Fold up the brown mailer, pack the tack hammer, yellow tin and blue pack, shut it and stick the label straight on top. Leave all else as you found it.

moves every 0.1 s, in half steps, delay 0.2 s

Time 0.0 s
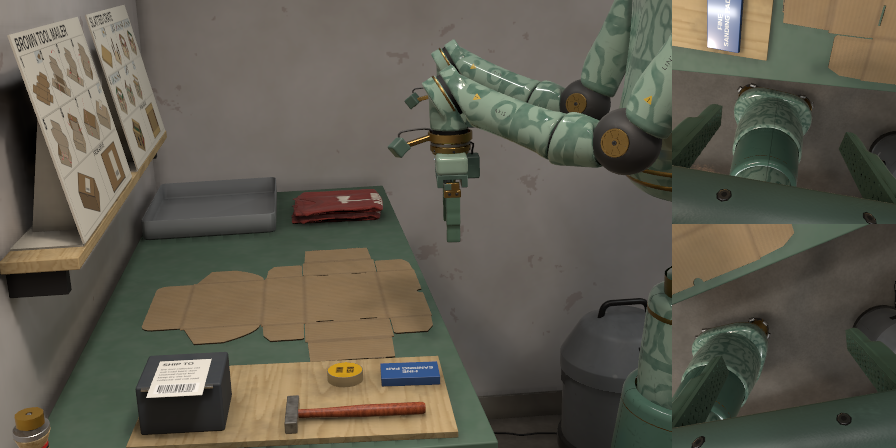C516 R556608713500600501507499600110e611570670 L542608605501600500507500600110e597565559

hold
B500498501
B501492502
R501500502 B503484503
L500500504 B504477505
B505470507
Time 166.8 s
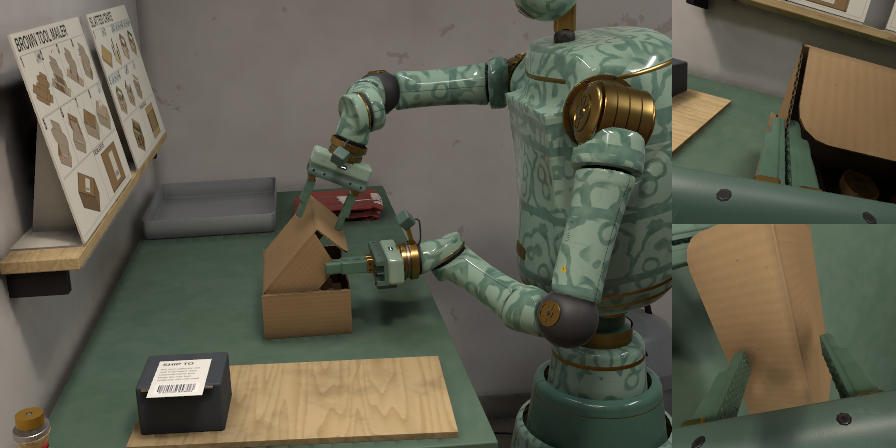C516 R486618657462593497408462493066e518569729 L488631630400502491491497600002e582636574

hold
hold
hold
R498500501500500500500 L503498501498500501518
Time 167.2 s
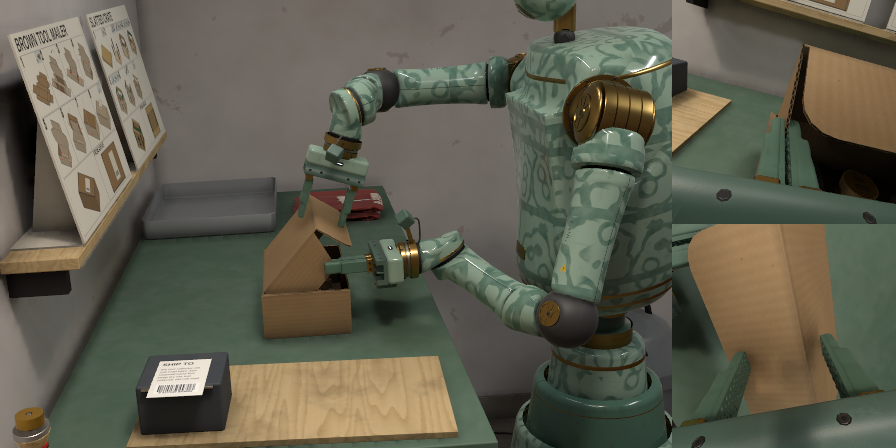C516 R487617657469595498405469493066e518567729 L488631630400503491491497600002e581636574

hold
L500500500
hold
L517500501
L547500504
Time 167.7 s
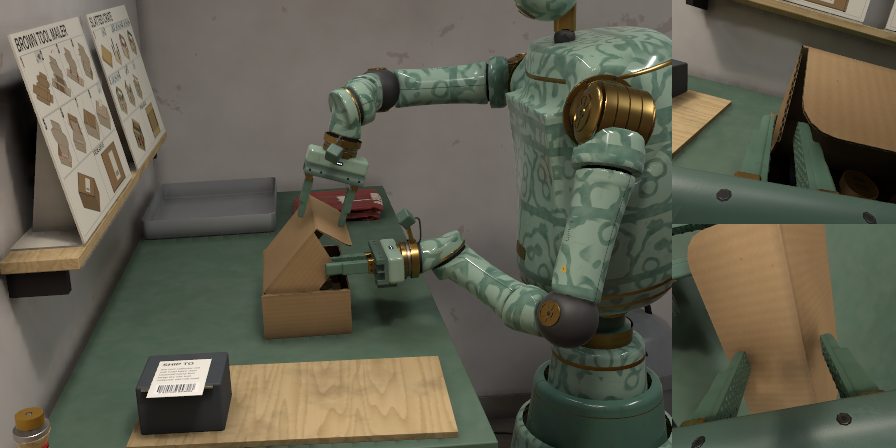C516 R487617657470595498405469493066e518567729 L488631630400502491491498600020e581636574

L562500501500502500500e536504482
L558500495501508497497
L532504483499516494500
L499506472496524490493
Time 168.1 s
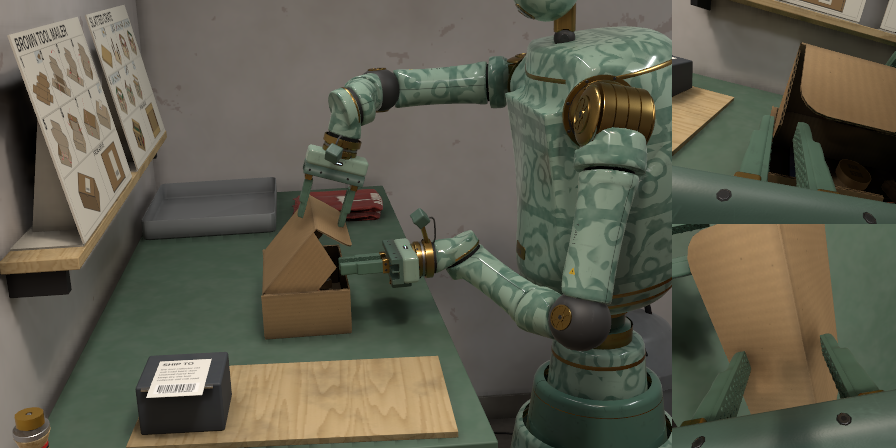C516 R487617657469595498405469493066e518567729 L498631631400503492492498600020e589636570

L477506467495530489491
L468504471496532486500
L461506479495534484500
L455506493496534486500
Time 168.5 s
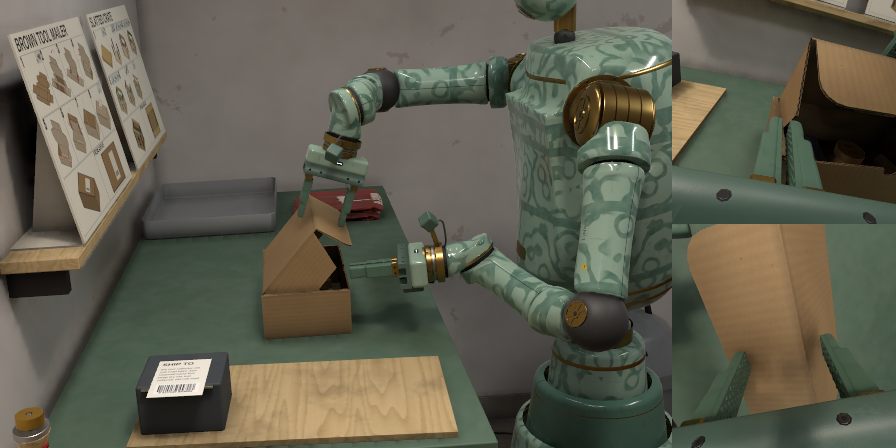C516 R487617657470595498405469493066e518567729 L498632625401510511511500599006e586626553

L450508503496532486494e449438459
L446508508496532486500
L456514513497526488500
L477522519497514492500
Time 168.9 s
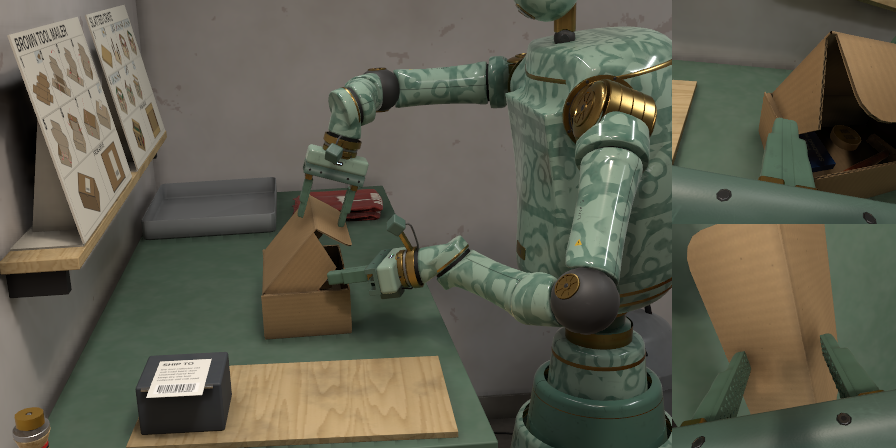C516 R486617657469595498405469493066e518567729 L487634623408521534535501594000e575613543

L491528520
L497528511
L501524502
hold
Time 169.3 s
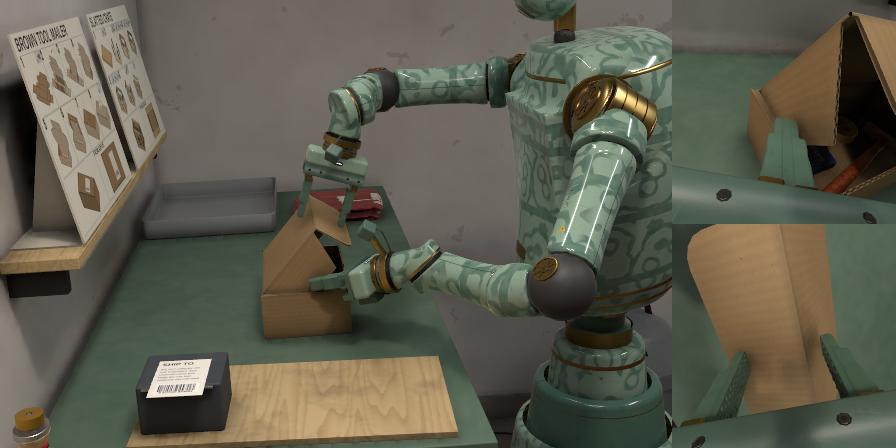C516 R486617657469595498405469493066e518567729 L482638627413525542544500590000e572613545

hold
hold
R494518499498500508491
R490534499499500517488
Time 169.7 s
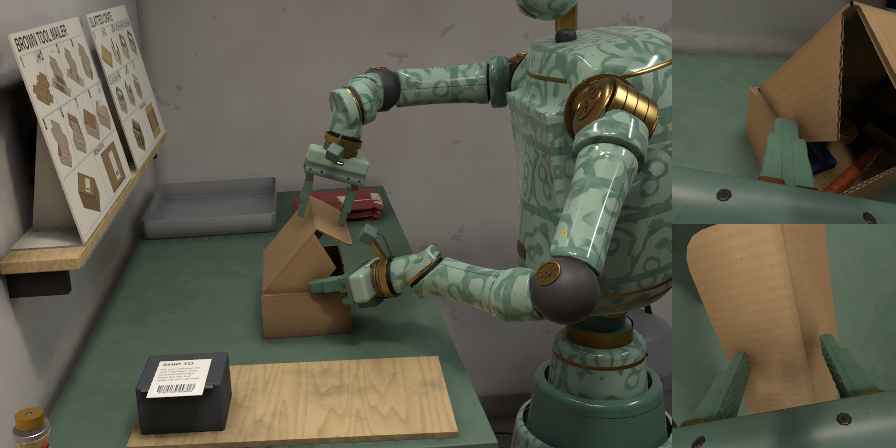C516 R487617657469595498405469493066e518567729 L482638627413523542544500590000e573614546

R487540499499500522500
R487540499498500523500
R497540499497500521500
R503538501498500520500
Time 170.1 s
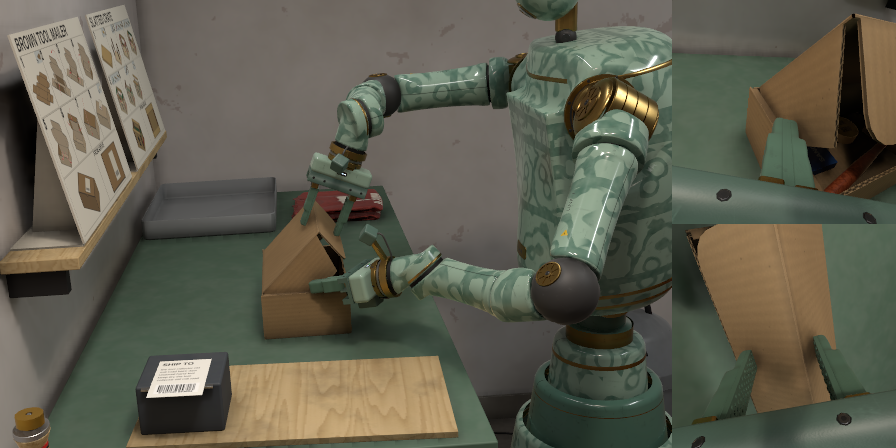C516 R486622657460592497409460493054e519571729 L482638627412523542544500590000e573614546

R506538501499500524500
R506536501499500524500
R506528501499500510500
R506520501501500490497
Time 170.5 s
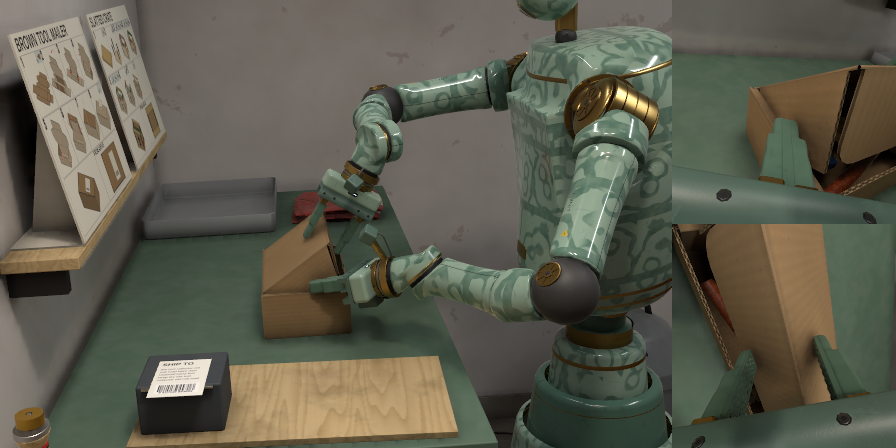C516 R487630657443582496418443494055e520579731 L482638627412523542544500590000e573614546

R504514502503500475496
R504510502502500466507 L501518502
R506508501503500463500 L501508502
R510506501503500463509 L501494497
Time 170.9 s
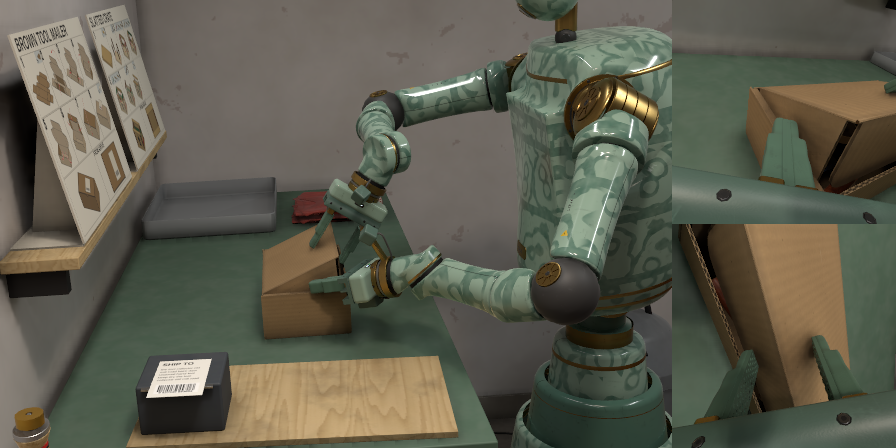C516 R489634657451587496413451494054e520579731 L482638627412523542544500590000e573614546

R516506499504500462500 L501470476495500496500
R519508500503500463500 L502448454490498499510
R522520501501500476500 L499452446479496501508e495438458
R523532502500500488500 L495462447471492502500e489444467
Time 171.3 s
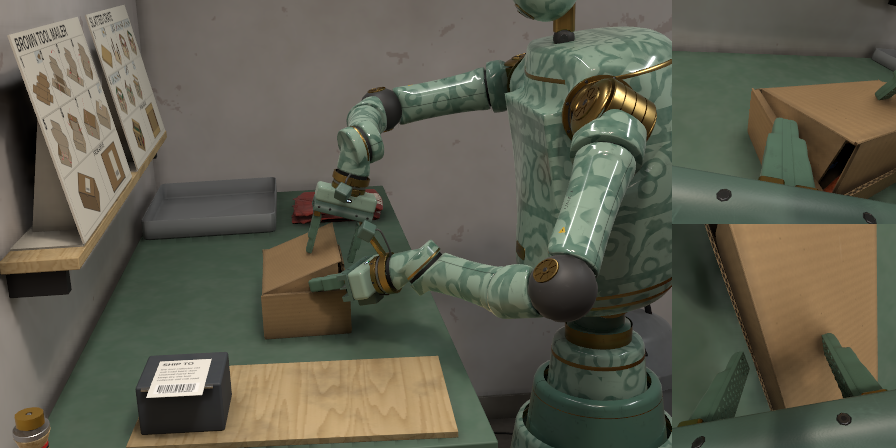C516 R491635658476597499403476493069e519577728 L482634623413526541543502590003e573608541

R515540502 L491470451465490501504
R510538501 L490474454465490501508
R506524501 L490472454466490502500
L493472455466490502504
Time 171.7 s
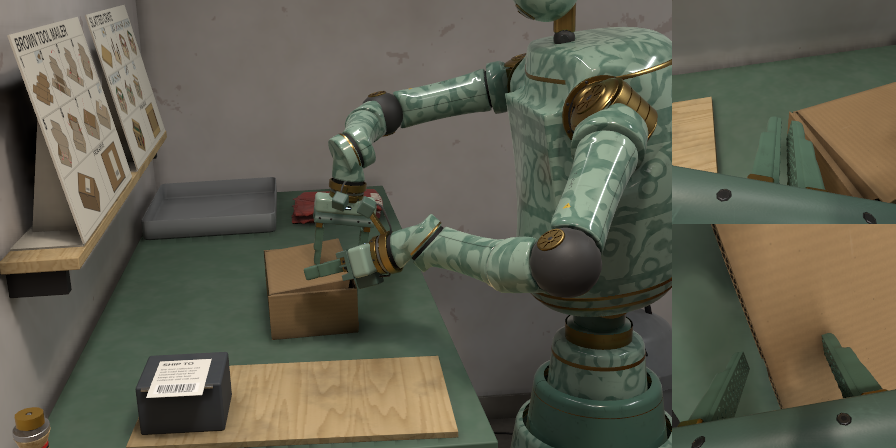C516 R494641658484599499402484493069e520581728 L481626612411534530538522590014e570597535

R503504501500500500497 L493472455465490501500
L491472456463490502504
L491472456464490503500
L492472458469490503500
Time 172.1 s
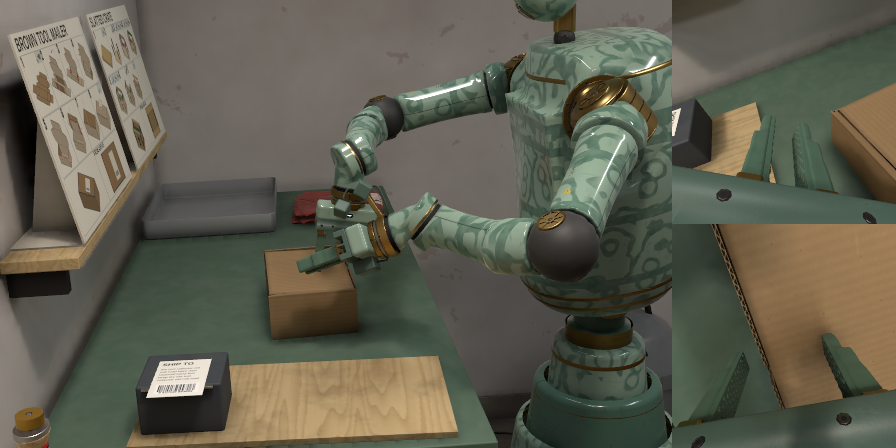C516 R494643658483599499402483493067e520582728 L479621603409538516532543584018e569593534

L496482474479494501500
L497494492
L500500500
hold
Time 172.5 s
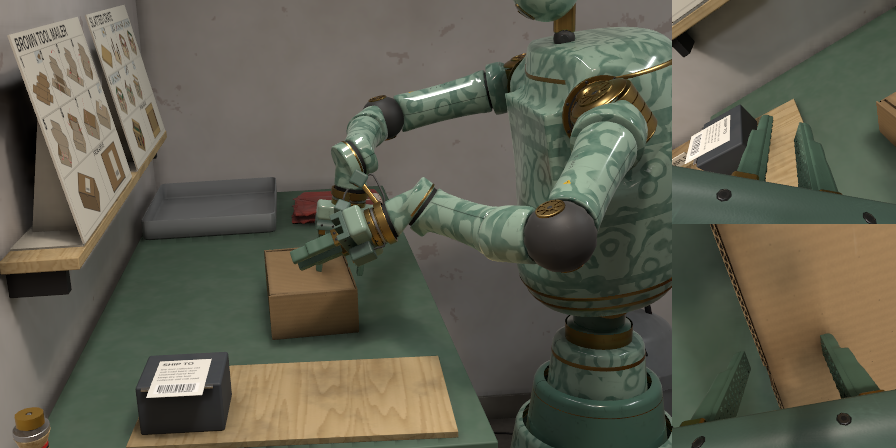C516 R494643658483599498402483493066e520582728 L478616595408538502527561574022e568590533

R503500501 L501500497498498501500
R504482502 L496502472487496501500e504488495
R503460508498500497483 L491504444475494501500e510482489
R489446524492498491500 L491504433471492502500e513486490
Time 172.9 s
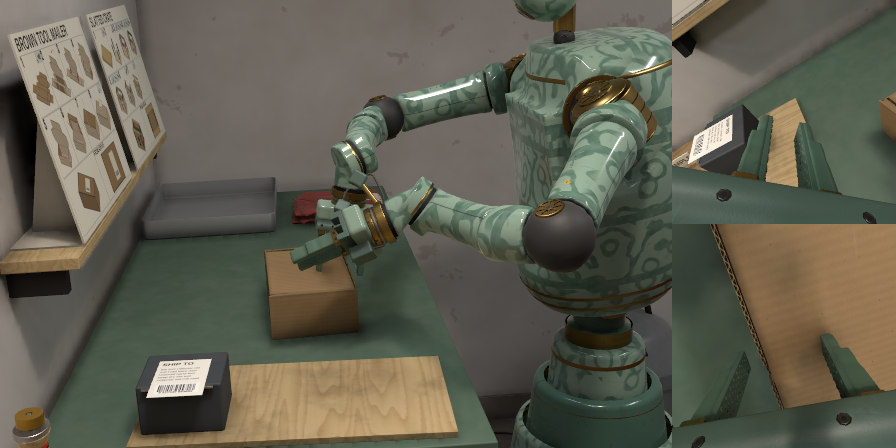C516 R494642658484599499402483493066e520581728 L478616594407538500526563573022e569589532

R474448542484498486473 L492506430468490501500e511490491
R465448553481498484500 L491506433468490501500
R464450556481498484482 L489504434468490501500
R463448554482498486500 L490504431468490501500
